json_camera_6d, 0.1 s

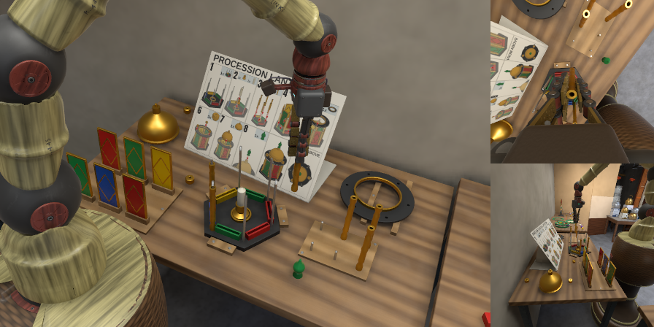R 120 -26 1077, -3 76 65, 7 65 -76, 13. Base. Camera 929, 4 -76 -65
{"arm": {"position": [0.120, -0.026, 1.077], "rotation": [0.997, -0.024, 0.076, 0.073, 0.646, -0.760], "gripper": 0.013}, "base": [0.000, 0.000, 0.000]}

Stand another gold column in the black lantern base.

{"arm": {"position": [0.078, -0.066, 1.093], "rotation": [0.997, -0.017, 0.082, 0.073, 0.649, -0.757], "gripper": 0.008}, "base": [0.000, 0.000, 0.000]}
